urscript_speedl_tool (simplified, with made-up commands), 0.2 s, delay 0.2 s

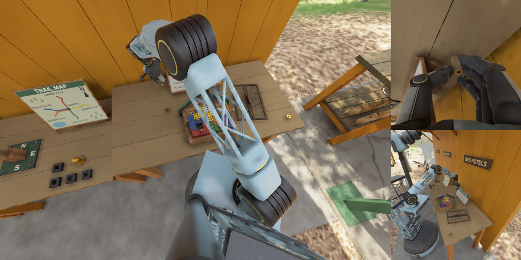R -240 684 696, 15 96 23, -71 -5 71, 14, tips 0 -15 173, 30 14 175, 0 23 179, -30 14 176. Base. Camera 760, 0 91 41, 100 0 0

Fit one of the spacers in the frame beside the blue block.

speedl(in_tool([-0.037, 0.008, -0.125, 0.00, 0.00, 0.00]), a=5)
rq_move(255)
set_thumb([0.000, -0.013, 0.006])
set_index([0.000, 0.005, 0.001])
set_middle([0.000, 0.004, 0.005])
set_ring([0.000, 0.009, 0.005])
set_base([0.000, 0.000, 0.00])
